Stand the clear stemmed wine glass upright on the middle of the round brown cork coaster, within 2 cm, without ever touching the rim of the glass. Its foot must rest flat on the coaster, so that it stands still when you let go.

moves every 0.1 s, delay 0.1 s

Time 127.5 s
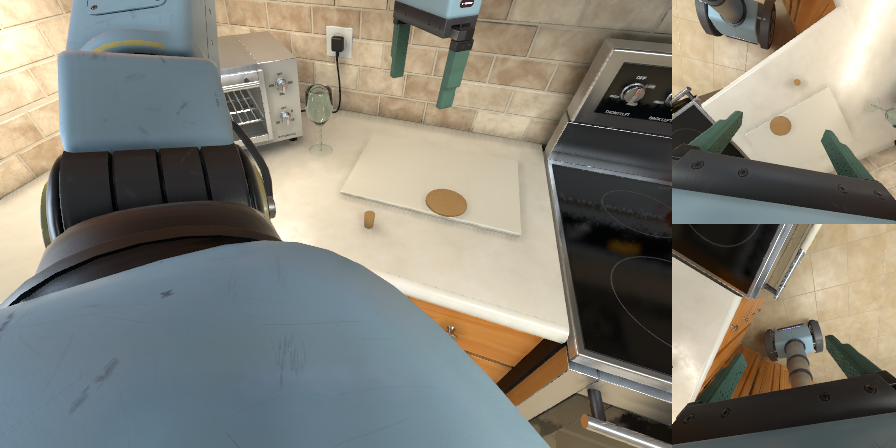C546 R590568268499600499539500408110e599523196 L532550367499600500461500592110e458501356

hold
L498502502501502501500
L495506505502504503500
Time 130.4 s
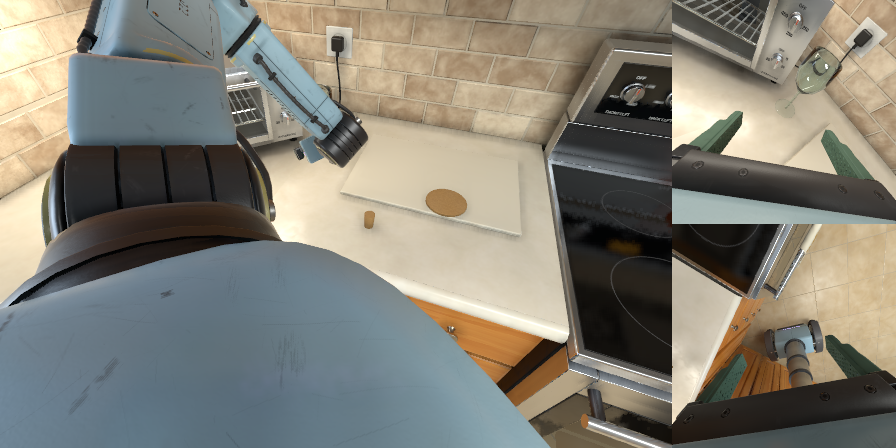C545 R590568269499600499539500408110e599523196 L492598413483549585591475532110e455512359

L493515522508514510500
L494514523507514510500
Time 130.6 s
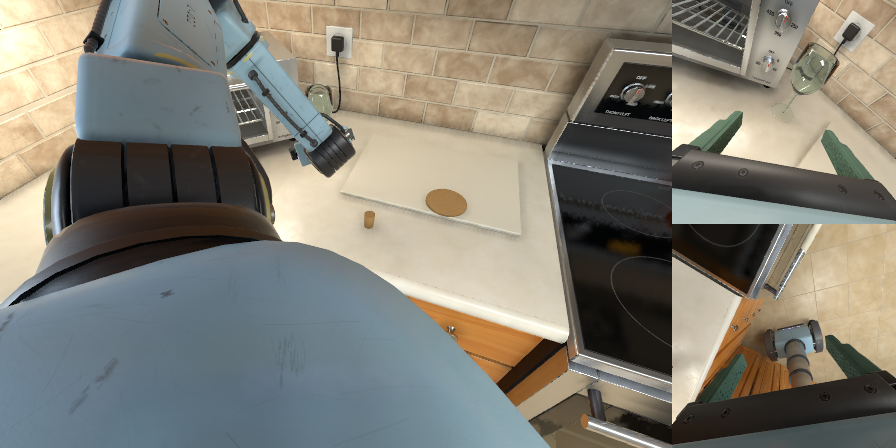C546 R590568268499600499539500408110e599523196 L491602418489543590596481521110e455515360

L496513523507515510500
L497512524507515510500
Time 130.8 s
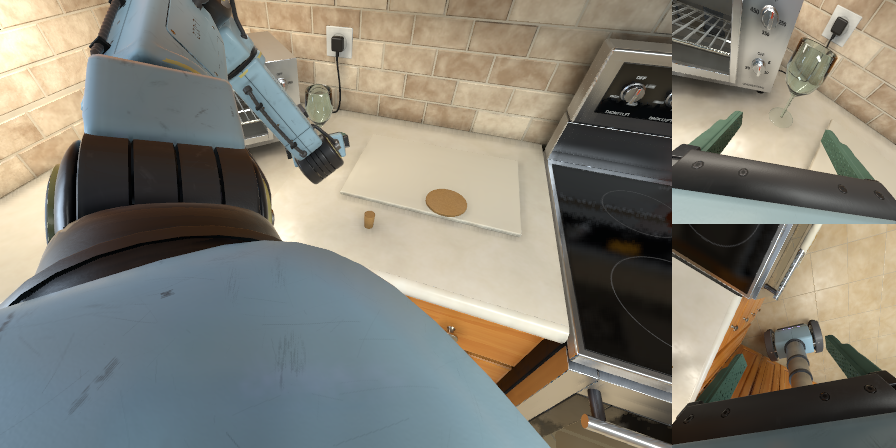C546 R590568269499600499539500408110e599523196 L489606424498537593599489506110e454521361

L499512526507512509500
L500511529505510507500
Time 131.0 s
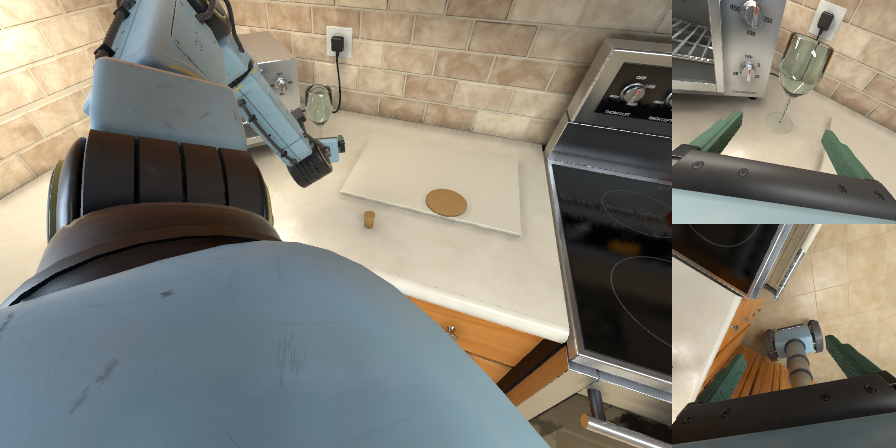C546 R590568268499600499539500408110e599523196 L489608429504533594600495498110e453523361

L500509527503506504500
L501506521
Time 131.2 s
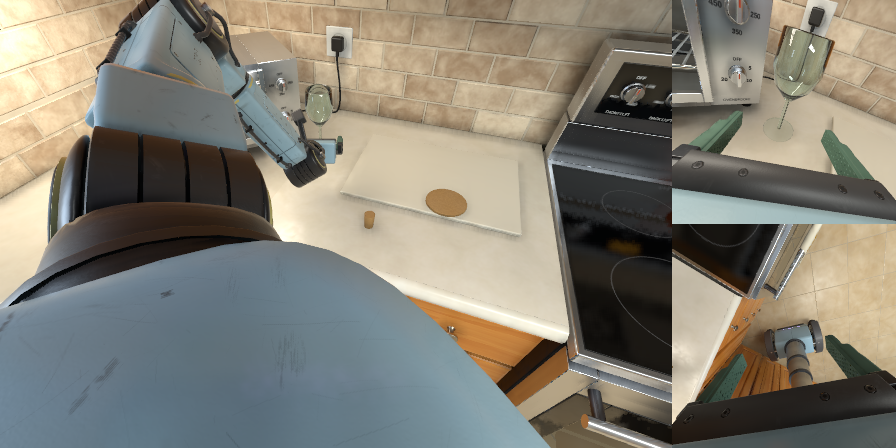C546 R590568269499600499539500408110e599523196 L489610435509530595600499491110e451529361

L501504512
L500501505500500500500
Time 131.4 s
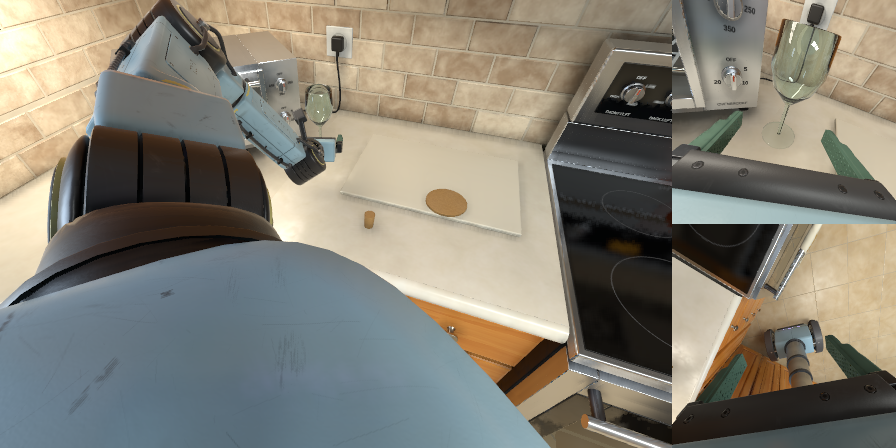C546 R590568268499600499539500408110e599523196 L489611439509529595600500490110e449534361

hold
hold
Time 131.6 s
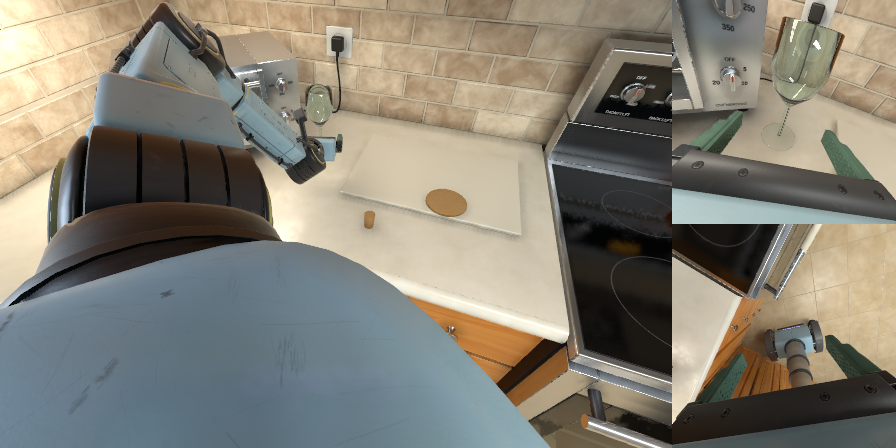C546 R590568268499600499539500408110e599523196 L489611439509529595600500490110e449535360

L500501500
L500502503
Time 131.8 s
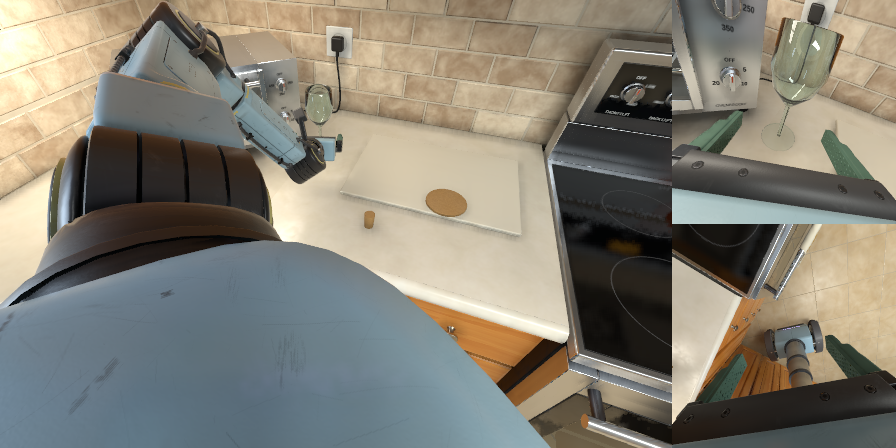C546 R590568268499600499539500408110e599523196 L489612439509529595600500490110e449535360

L501503507500500500473
L502505513
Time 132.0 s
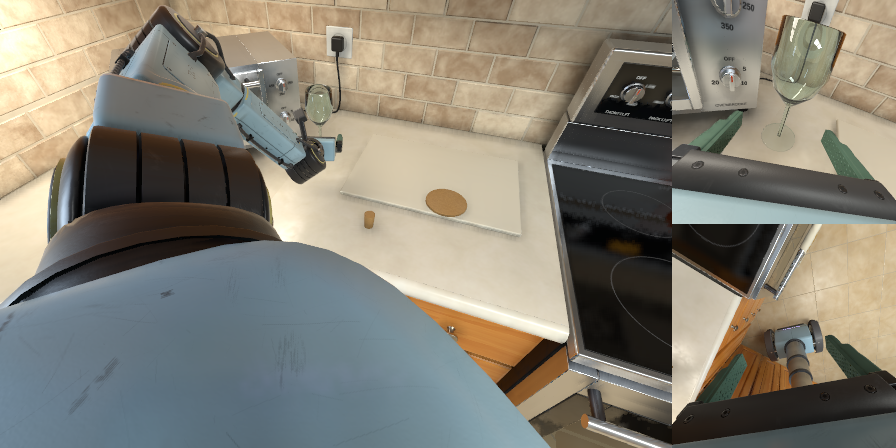C546 R590568268499600499539500408110e599523196 L490612440509530595600500490110e448536360

L502507519500500500460
L501508522500500500461
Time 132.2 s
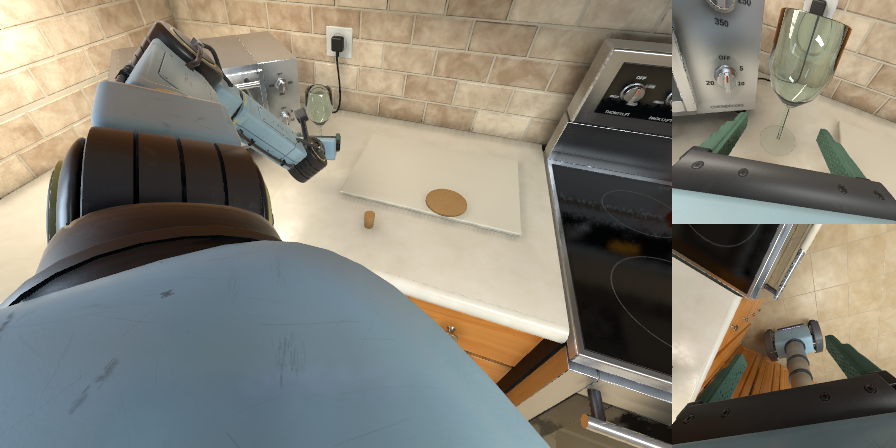C546 R590568268499600499539500408110e599523196 L490613444509529595600500490088e447540360

L502507522501500500460
L502506518500500500473
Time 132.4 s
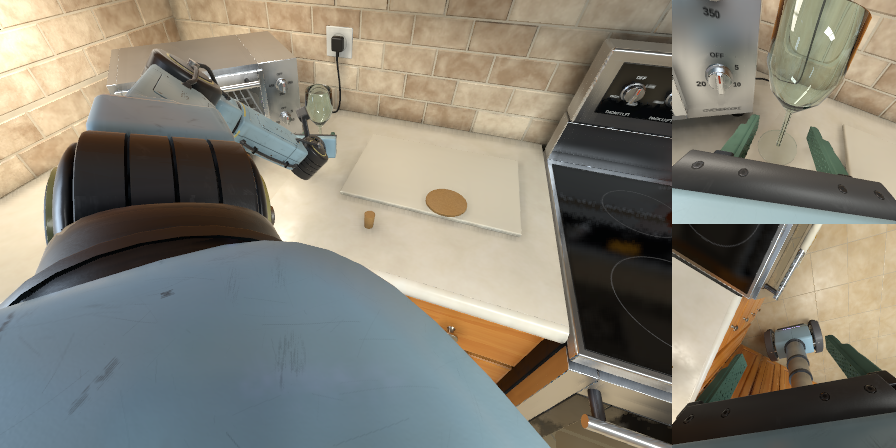C546 R590568269499600499539500408110e599523196 L491615450509529595600500490052e446551357

L501505514500500500481
L500503510
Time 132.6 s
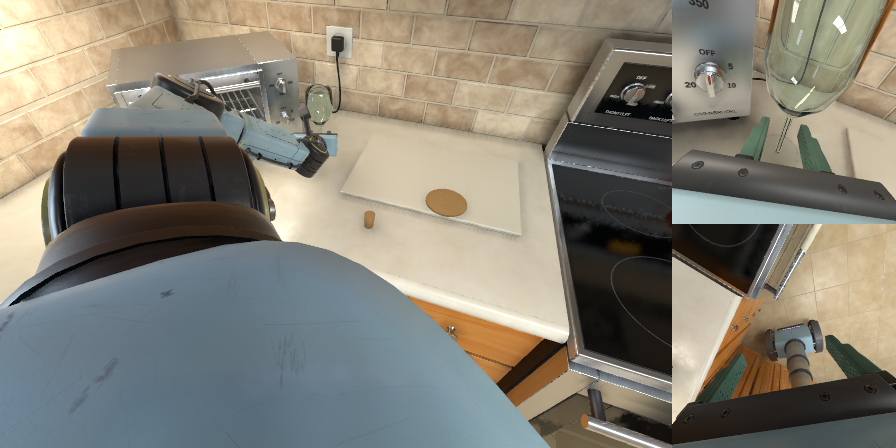C546 R590568268499600499539500408110e599523196 L491616452509529595600500490034e446553357

L500502506
hold
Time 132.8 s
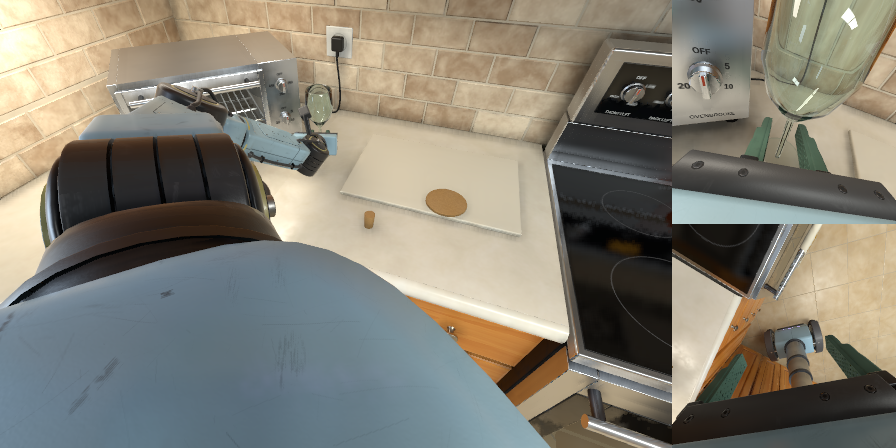C546 R590568268499600499539500408110e599523196 L491617454510529595600500490033e447556356

hold
L500501500500500500466
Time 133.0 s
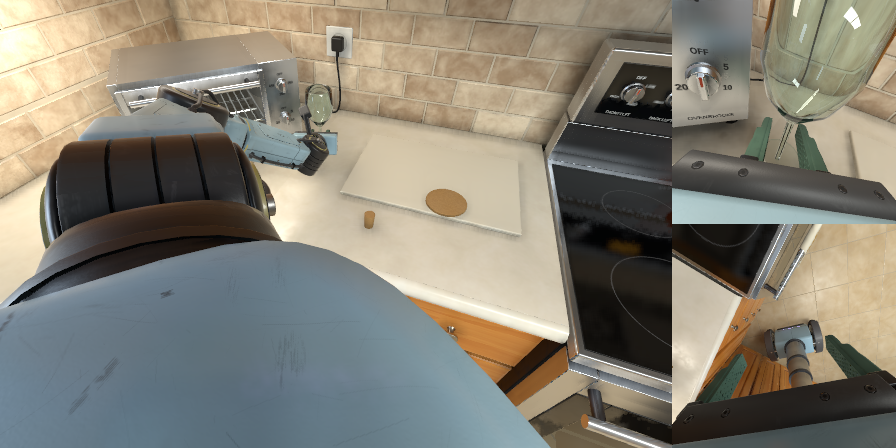C546 R590568268499600499539500408110e599523196 L492617454510529595599500490033e447557356

hold
hold
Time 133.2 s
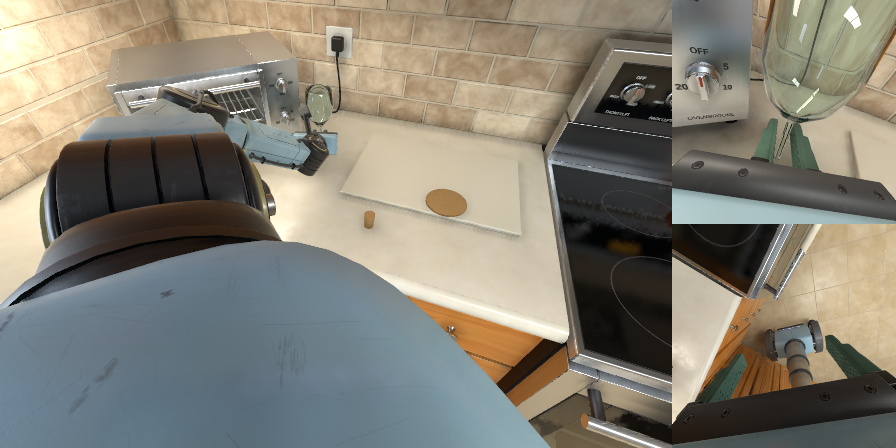C546 R590568268499600499539500408110e599523196 L492617454510529595599500490012e447557356

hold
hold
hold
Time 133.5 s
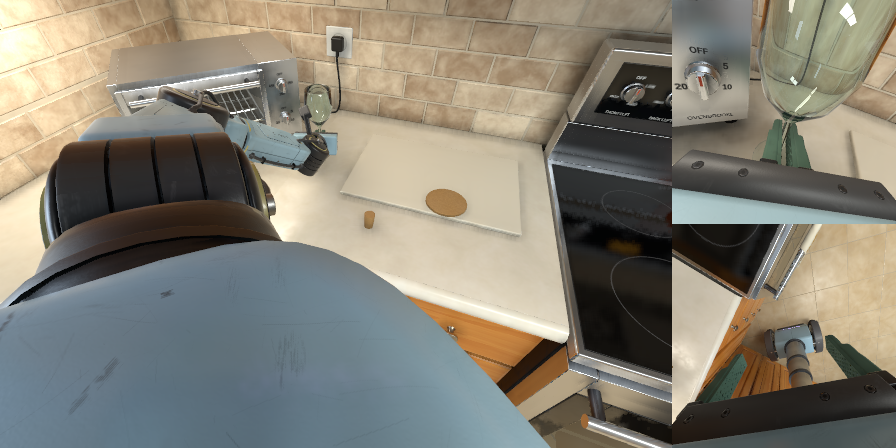C546 R590568268499600499539500408110e599523196 L492617454510529595599500490007e447557356

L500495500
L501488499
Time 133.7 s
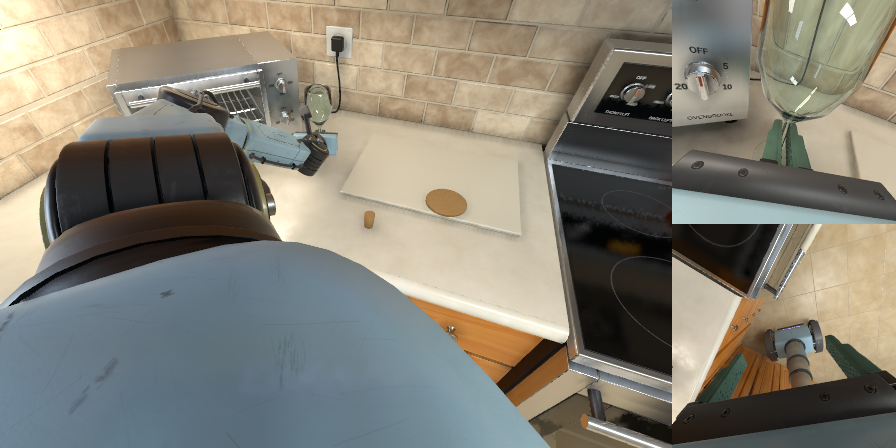C546 R590568269499600499539500408110e599523196 L492617454510529595599500490007e447557356

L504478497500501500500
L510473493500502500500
